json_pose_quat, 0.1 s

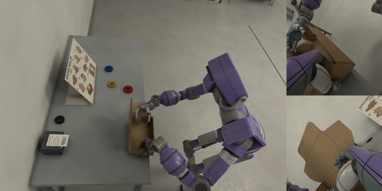R 534 -78 877, 6 100 1, 96 -6 27, 72, tips 16 3 125, 21 89 125, 4 90 126, -12 90 122. L 525 124 814, 40 24 -88, 7 95 29, 4, tips 17 -38 123, 20 -58 124, 4 -56 123, -12 -58 121. Base. Camera 684 690 2054, -11 -63 -77, -99 4 11
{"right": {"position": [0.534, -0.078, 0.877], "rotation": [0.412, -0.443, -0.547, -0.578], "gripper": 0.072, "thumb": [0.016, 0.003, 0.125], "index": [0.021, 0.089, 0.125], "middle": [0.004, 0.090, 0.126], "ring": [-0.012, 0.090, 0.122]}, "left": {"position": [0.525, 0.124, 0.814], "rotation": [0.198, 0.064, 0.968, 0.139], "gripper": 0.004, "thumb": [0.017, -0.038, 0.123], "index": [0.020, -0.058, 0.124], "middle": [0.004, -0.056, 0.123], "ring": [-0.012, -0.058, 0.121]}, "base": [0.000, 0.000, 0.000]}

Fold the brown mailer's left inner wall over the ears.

{"right": {"position": [0.534, -0.077, 0.874], "rotation": [0.415, -0.445, -0.544, -0.577], "thumb": [0.014, 0.003, 0.124], "index": [0.021, 0.089, 0.126], "ring": [-0.013, 0.088, 0.122]}, "left": {"position": [0.524, 0.125, 0.809], "rotation": [0.196, 0.068, 0.968, 0.141], "gripper": 0.000, "thumb": [0.021, -0.068, 0.108], "index": [0.019, -0.040, 0.117], "middle": [0.004, -0.051, 0.121], "ring": [-0.012, -0.055, 0.120]}}
